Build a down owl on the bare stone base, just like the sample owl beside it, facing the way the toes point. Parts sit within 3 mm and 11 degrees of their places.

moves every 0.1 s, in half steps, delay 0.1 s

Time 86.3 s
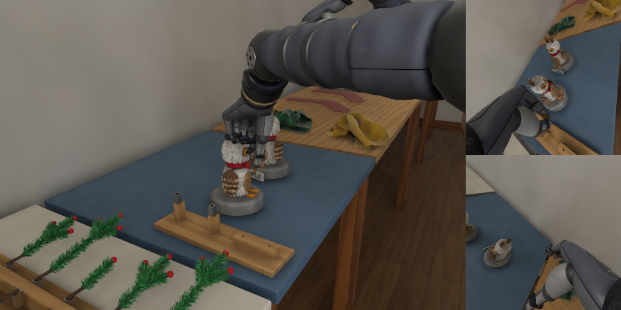C520 R555522508500600500409500542096t515488623i521606624m504606625r487607622l472604602e628501555 L509560415500600500535500406001t515464625i516441626m506456565r490458558l478459552e545505319

L487444563502438500500
L487446563500438500500
L487448565500438500500
L487456565500440500500e460452596
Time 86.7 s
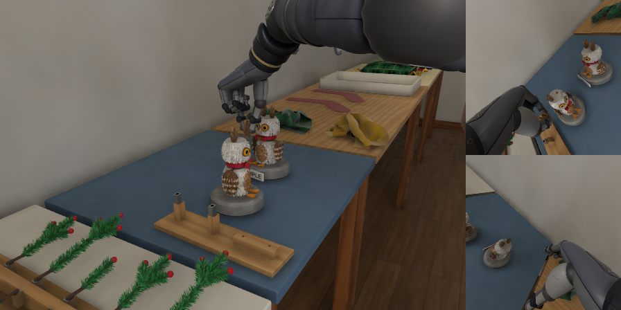C520 R555522508500600500409500542096t515488623i521606624m504606625r487607622l472604602e628501555 L506548429500600500573500432001t515464625i516441626m506456565r490458558l478459552e536498332

L487470563502440500500e467458604
L487500559502444500500e473472601
L488532551500452500500
L493548530500470500500
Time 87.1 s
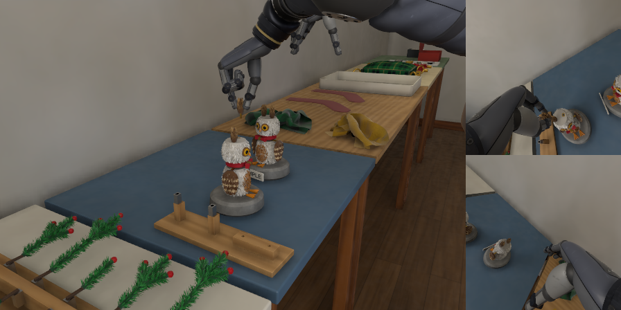C520 R555522508500600500409500542096t515488623i521606624m504606625r487607622l472604602e628501555 L503542443500600501595500470001t515464625i516441626m506456565r490458558l478459552e529489354

L498548510500488500500
L500528498500496500500
hold
hold
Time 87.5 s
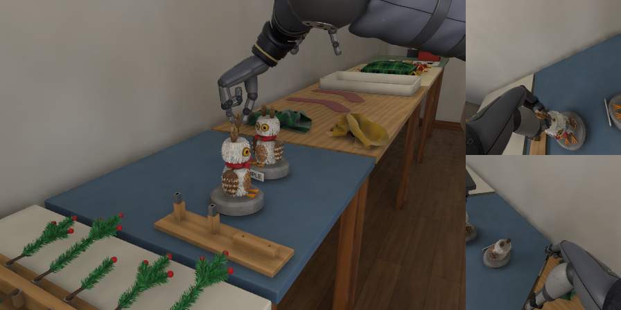C520 R555522508500600500409500542096t515488623i521606624m504606625r487607622l472604602e628501555 L502551447500600500599500483001t515464625i516441626m506456565r490458558l478459552e526492362

hold
L500510502498500504500
L500518502498502506500
L502520502
